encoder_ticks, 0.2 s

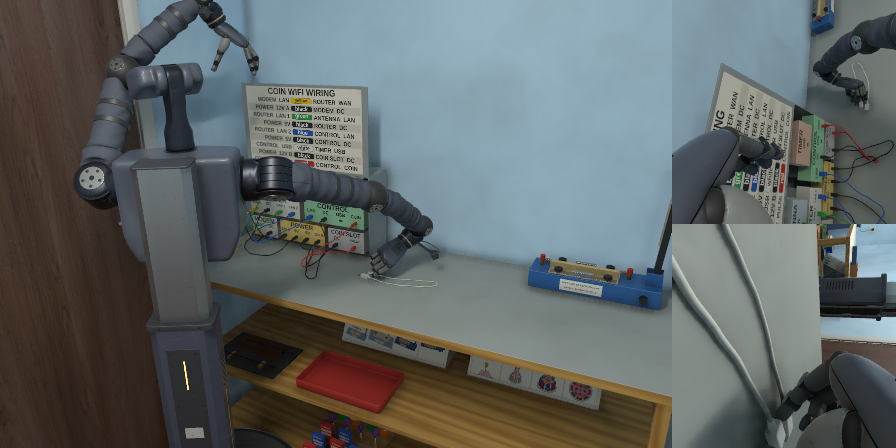R joints 58 57 -114 26 -24 105 -35, 385 -511 774, 32 63 -70, -89 45 0, 12, tips 15 27 125, 16 66 125, 6 43 74, -10 40 66, -21 40 60. L joints 143 -3 -85 43 -46 96 156, 423 -94 1450, 15 16 -97, -13 98 15, 96, tips 15 12 123, 21 -106 124, 4 -106 125, -13 -107 122, -28 -104 102. Torso joints 702. Base. Camera -1350 -373 1599, 94 -1 -35, -2 -100 -3
2712,2691,756,2341,1780,3242,1650,12,15,27,125,16,66,125,6,43,74,-10,40,66,-21,40,60,3672,2011,1078,2532,1519,3141,3826,96,15,12,123,21,-106,124,4,-106,125,-13,-107,122,-28,-104,102,702,0,0,2048

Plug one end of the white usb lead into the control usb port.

2712,2697,757,2353,1783,3234,1655,6,15,33,125,16,62,125,6,43,73,-10,40,66,-21,40,60,3672,2011,1078,2532,1519,3141,3826,96,15,12,123,21,-106,124,4,-106,125,-13,-107,122,-28,-104,102,702,0,0,2048
